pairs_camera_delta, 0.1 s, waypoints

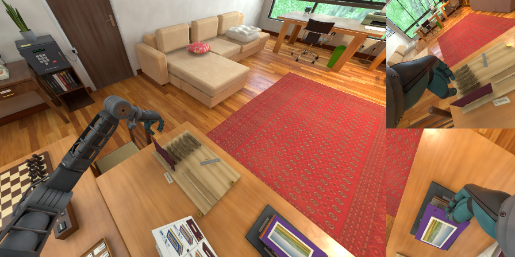R 464 514 526, -46 -26 85, 32 84 43, 0, tips 15 40 124, 24 52 126, 6 52 125, -10 43 56. L -178 11 699, 1 68 74, -74 50 -45, 20, tips 15 -30 124, 24 -65 126, 6 -64 125, -10 -41 66. Base. Camera 817, 0 -66 -75

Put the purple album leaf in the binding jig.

R: position x=+0 y=+1 z=+1 rotation rx=-0.7 ry=+0.1 rz=+0.9 grip=+1 thumb thumb_x=+0 thumb_y=+14 thumb_z=-5 index index_x=-2 index_y=-9 index_z=-4 middle middle_x=+0 middle_y=-6 middle_z=-3 ring ring_x=+0 ring_y=+0 ring_z=+0 | L: position x=+0 y=+0 z=+0 grip=+1 thumb thumb_x=+0 thumb_y=+0 thumb_z=+0 index index_x=+0 index_y=-1 index_z=+0 middle middle_x=+0 middle_y=-1 middle_z=-1 ring ring_x=+0 ring_y=+0 ring_z=-1 | base forward=+0 left=+0 turn_left=+0.0
